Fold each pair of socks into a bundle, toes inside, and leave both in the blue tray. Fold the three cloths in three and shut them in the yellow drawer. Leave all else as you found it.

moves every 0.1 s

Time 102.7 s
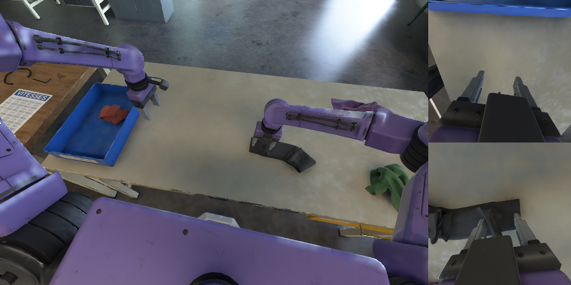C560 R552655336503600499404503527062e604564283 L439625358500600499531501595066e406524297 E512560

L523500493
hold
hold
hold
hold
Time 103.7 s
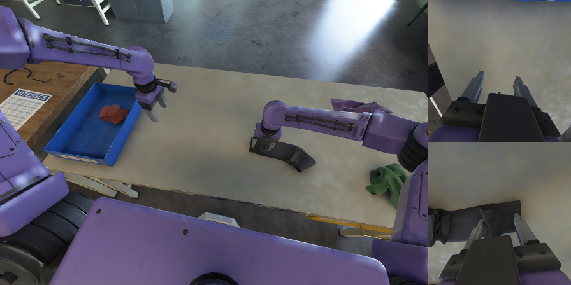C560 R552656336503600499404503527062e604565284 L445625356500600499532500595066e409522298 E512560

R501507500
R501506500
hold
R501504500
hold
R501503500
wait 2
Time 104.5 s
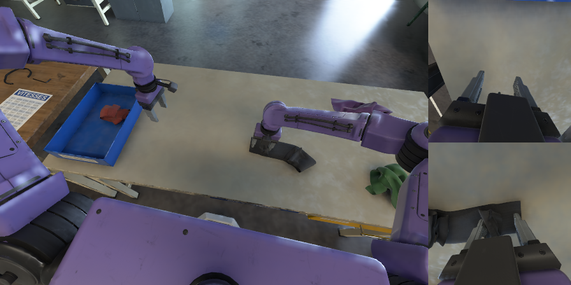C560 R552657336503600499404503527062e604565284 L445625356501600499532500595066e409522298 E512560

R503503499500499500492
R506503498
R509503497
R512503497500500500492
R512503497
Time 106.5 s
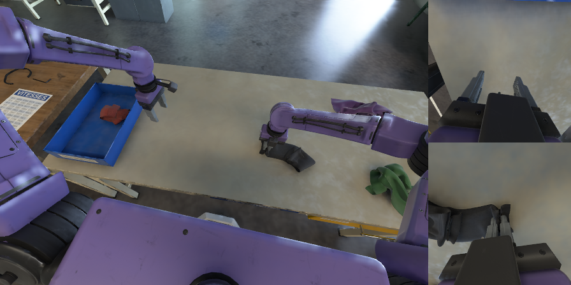C560 R558657335503600499404504526007e608564281 L445625356500600499532500595066e409522298 E512560

R504491499
R508482498501501502500
R511475497501501502500
R514472496502502503497
R516472496502503504500
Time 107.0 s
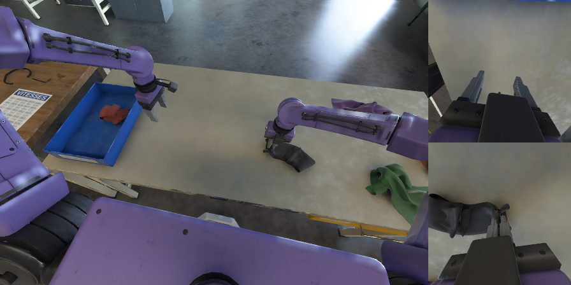C560 R561650333501600500404501527007e611561278 L445625356500600499532500595066e409522298 E512560

R519474495503504507500
R522475494504505509500e528498466
R525477492505506510500
R527480491505507511500
R528484490505508512500
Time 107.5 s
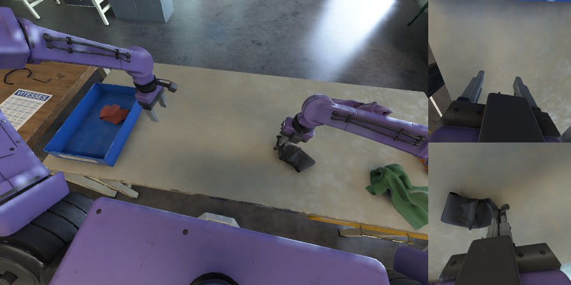C560 R570641331489599506407488534007e621559265 L445625356501600499532500595066e408522298 E512560

R528489489505508513500
R528495488506508514500
R528500487507508516500
R527505485507508517500
R527508484508508517500
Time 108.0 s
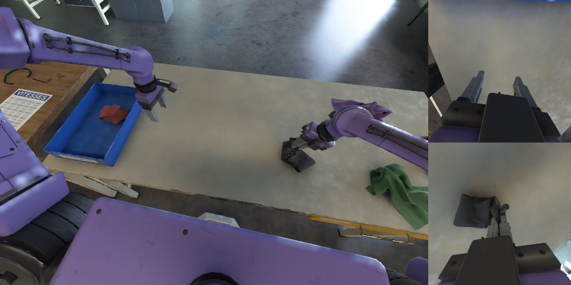C560 R579640327473595515414469541007e630563246 L445625356501600499532500595066e409522298 E512560

R525511484508508517500
R523513485508508516500 L500500500
R521515486507507516500
R520518486507506514500
R518520487507505513500
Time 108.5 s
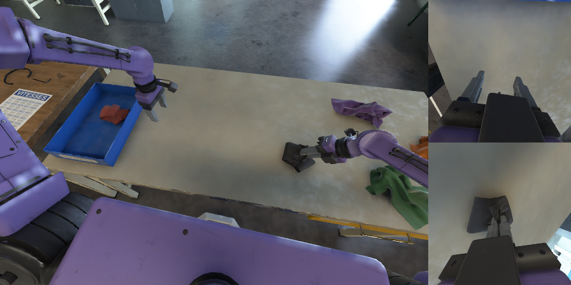C560 R589645320455584528428446544007e633569230 L445625356501600499532500595066e409522298 E512560

R515521488507504511500
R512519490506504509500
R508516492504503507500
R505510495503502505500
hold
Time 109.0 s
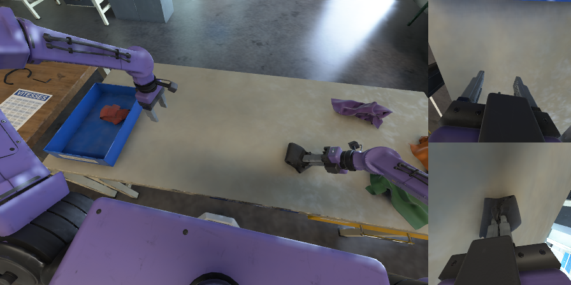C560 R592651317447577536436436543007e633571224 L445625356500600499532500595066e409522298 E512560

hold
hold
hold
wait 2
R505497496499500500523 L506500499
R511494492 L514501497
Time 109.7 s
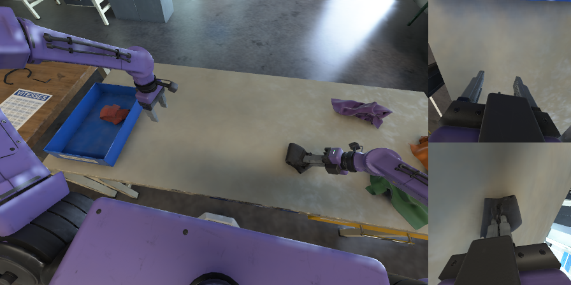C560 R593651316447577536436436543021e634571223 L446625356501600499532500595066e409522298 E512560

R520486487498500498500 L525502495500499500500
R525479484497501497500 L533502493
R525474484493505496500 L539502492500498500500e524495508
R521473487489510495500 L541502491500498500500e526496509
R516473490486514494500 L542503491500498500500e527497509
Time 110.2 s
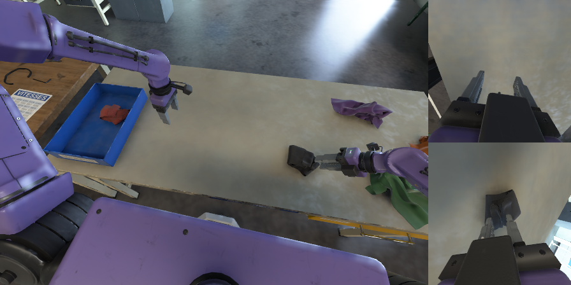C560 R601643311452581533437442551030e632571215 L459626354500600499530501595066e416521301 E512560

R514474493484517493500 L542503491500498500500e528497508
R512475494483518493500 L542503491500498500500e529498508
R512477494482519492500 L543502491500498500500e529498507
R511479495483519493500 L542502492500498500500
R510482496483520493500 L542503491
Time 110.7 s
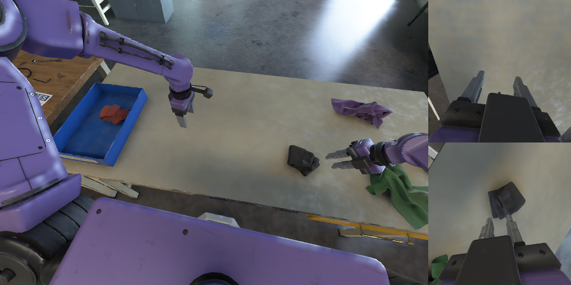C560 R606634309467591524447461576030e632570213 L475627350499600499527501596066e428520303 E512560

R509485497486521494500 L542503492500498499500
R509487498488522494500 L542503492500498499500
R510488498490523495500 L543502491500498499500e530503504
R510489498491524495500 L542502491500498500500e530504504
R510490498491524495500 L543502491500498500500e530504503
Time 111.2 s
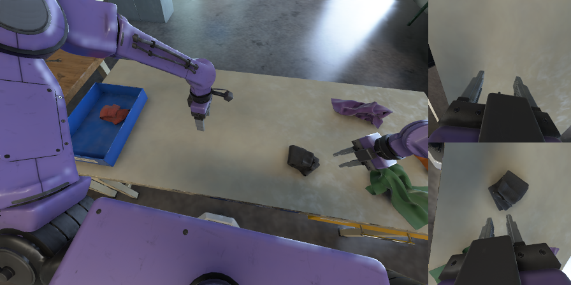C560 R610630308478596518468476592030e633569215 L489627348500600499525501597066e440520305 E512560

R509491499492524495500 L542503491500498500500e531505502
R509492499492524495500 L542503492e531505501
R509492499492525495500 L542503491501498500500e530506501
R509493498491525496500 L542503491501498500500e530507500
R509493498491525496500 L543502491
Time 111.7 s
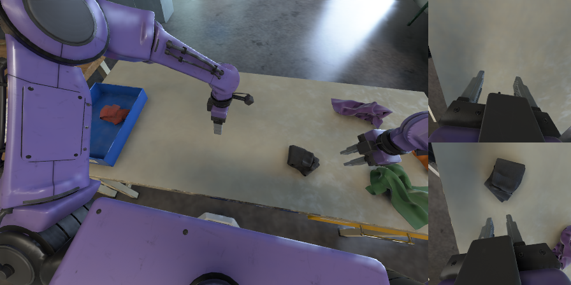C560 R613626307490599511502489599030e633568218 L507629344499600500522500597066e452522306 E512560

R508494499491524496500 L542502491500498499500
R508495499492524495500 L542502491500498499500
R507496499492523495500 L540502492
R506497499493521495500 L537503493500498500500
R505498499494518496500 L530502494
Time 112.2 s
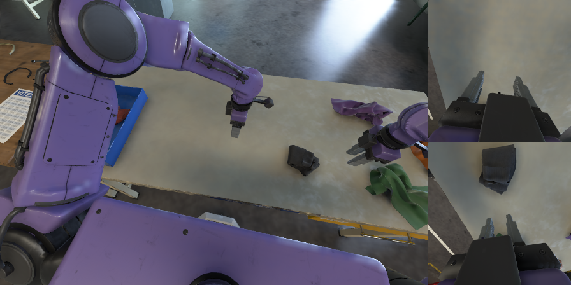C560 R616625307497600504529497596030e633567222 L521629341500600500520500598066e463525305 E512560

R504499500495514497500 L523502495
R502500500 L515501497
hold
hold
hold
hold
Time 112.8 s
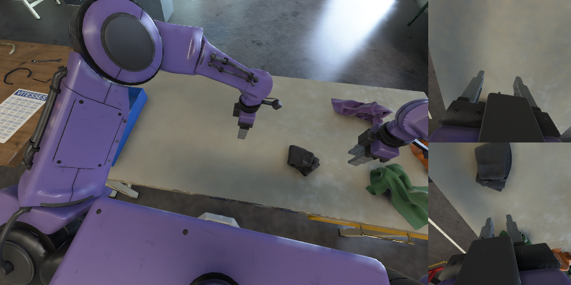C560 R617625307500600499540501592030e633566225 L527630340499600500519500598066e468528304 E512560

B500500496
B500500485
B500500467
R501500498 L501499499 B500500451
R502500497 L502499498 B500500438
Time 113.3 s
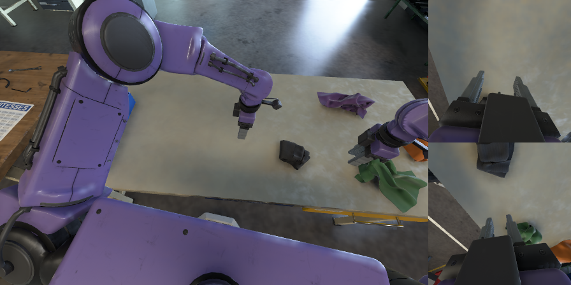C560 R617625306500600499540501592030e634566224 L527630340500600500519500598066e469527304 E512560

B500500430
R501500498 L501500499 B500500427
R500500499500501500500 B499500429
L500500500 B499500436
B499500446
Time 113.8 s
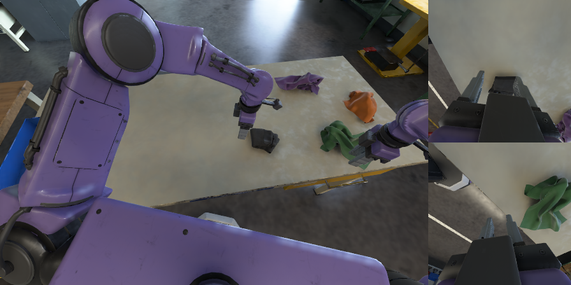C560 R617625306500600499541501591030e633567227 L528630340499600500519500598066e467528304 E512560

R499499500500500500500 B499500461
L499500501 B499500478
R498499502 L497500501
hold
R498500502
